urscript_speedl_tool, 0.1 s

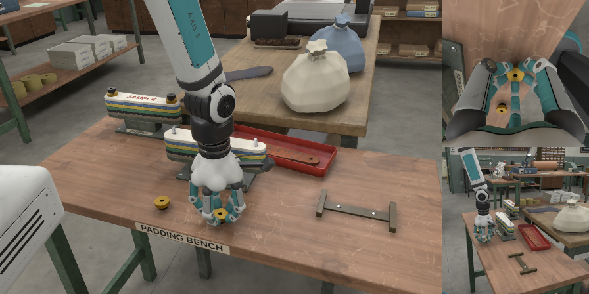R -34 506 562, 0 100 0, -85 0 -53, 29, tips 0 -22 147, 21 -7 147, 14 18 147, -13 18 147, -22 -7 147. Base. Camera 1333, -3 53 85, 100 6 0

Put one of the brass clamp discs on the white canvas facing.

speedl(in_tool([0.001, 0.000, -0.041, 0.00, 0.00, 0.00]), a=5)
rq_move(236)
set_thumb([0.000, 0.044, -0.020])
set_index([-0.053, 0.021, -0.031])
set_middle([-0.041, -0.054, -0.029])
set_ring([0.033, -0.053, -0.030])
set_little([0.054, 0.021, -0.030])
set_base([0.000, 0.000, 0.00])
